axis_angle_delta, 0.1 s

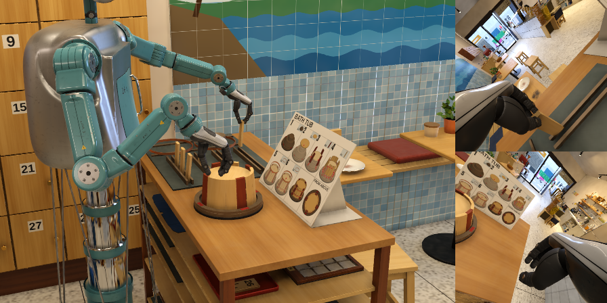R 404 -264 263, 0 1 -100, 99 14 0, 19, tips 15 30 125, 21 64 126, 4 64 125. L 469 587 158, -4 0 -100, -96 -29 4, 6, tips 15 -36 125, 21 -57 126, 4 -57 125. Base. Camera 507 -1808 864, -4 94 -33, 100 4 -1

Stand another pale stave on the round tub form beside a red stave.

right position: 0.0 0.0 0.0; gripper: 2.0; thumb: 0.0 0.0 0.0; index: 0.0 0.0 0.0; middle: 0.0 0.0 0.0
left position: 2.4 -3.3 1.8; rotation: -0.01 0.02 -1.00 15.2; gripper: 0.0; thumb: 0.1 -1.5 -0.5; index: -0.1 1.0 -0.3; middle: 0.0 0.5 -0.2
base: 0.0 0.0 0.0
